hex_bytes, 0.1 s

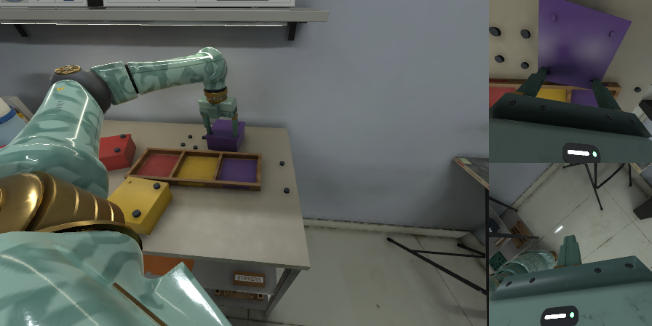R 516 290 -302, 27 86 43, 84 1 -54, 0. L -79 337 522, 4 100 2, 97 -3 -25, 87. Base. Head 42 43. Camera 413, 0 68 73, 100 0 0

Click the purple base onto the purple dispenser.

800800800800800800FFF8047FF8098167F180043F800800800800800
